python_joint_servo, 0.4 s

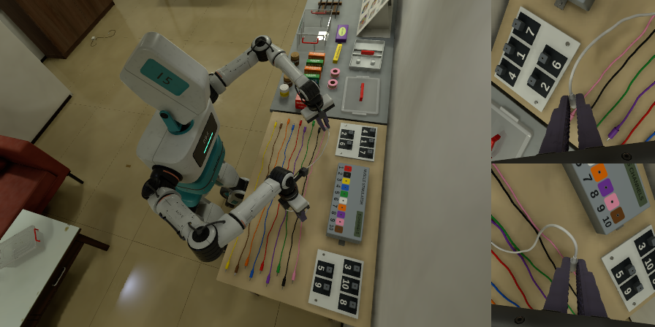R joints 108 30 -106 96 -92 80 15, 539 -151 125, 27 -10 -96, 74 -62 27, 11. L joints 109 47 -111 94 -94 76 -6, 567 296 118, 29 11 -95, -75 -60 -30, 11. Torso joints 305. Base. Camera 594 -500 1129, -28 45 -85, 95 28 -17
right.servo_j([1.888, 0.528, -1.854, 1.679, -1.602, 1.397, 0.254])
right.gripper.move(0.011)
left.servo_j([1.909, 0.829, -1.937, 1.642, -1.643, 1.322, -0.097])
left.gripper.move(0.011)
torso.move(0.305)
base.move(0.000, 0.000, 0.000)

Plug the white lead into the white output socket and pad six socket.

right.servo_j([1.835, 0.443, -1.807, 1.594, -1.723, 1.241, 0.499])
right.gripper.move(0.000)
left.servo_j([1.842, 0.876, -1.880, 1.600, -1.693, 1.122, 0.060])
left.gripper.move(0.000)
